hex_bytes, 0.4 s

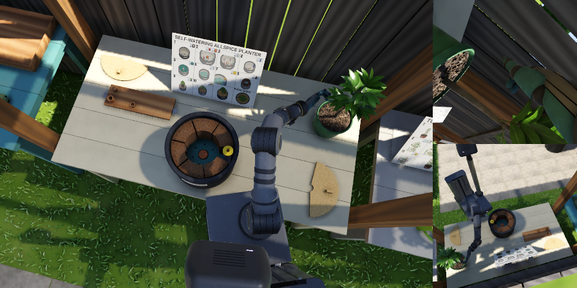R 470 1176 513, 96 14 -24, 25 -4 97, 0, tips 53 80 67, 19 68 88, 4 71 94. Base. Camera 1395, 0 96 28, 100 0 0

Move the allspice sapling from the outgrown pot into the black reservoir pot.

7B37EBA497F680A7EEFFF8008008008008008008017F37F7800800800
